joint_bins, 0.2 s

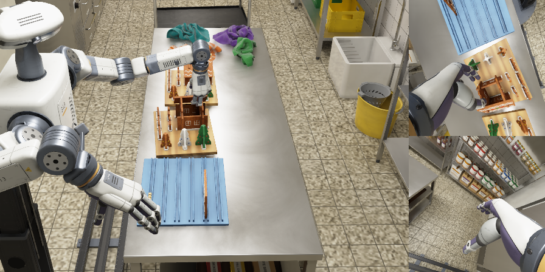R joints 52 117 -26 108 113 -74 5, 365 -507 1430, 0 0 -100, 100 0 0, 96, tips 15 -12 123, 21 106 124, 4 106 125, -13 107 122, -28 104 102. L joints 36 50 -14 73 48 -106 -78, 494 561 1083, -20 61 -76, -21 73 65, 53, tips 15 -13 125, 24 -79 125, 6 -85 125, -10 -40 66, -21 -39 60. Torso joints 898. Base. Camera 511 -1254 2189, 1 81 -59, 100 -1 1

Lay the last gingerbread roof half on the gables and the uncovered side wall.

129 128 127 128 128 128 128 255 128 128 128 128 128 128 128 128 128 128 128 128 128 128 128 136 127 125 126 148 122 157 90 128 123 128 128 135 128 128 135 128 128 128 128 128 128 128 128 128 128 128
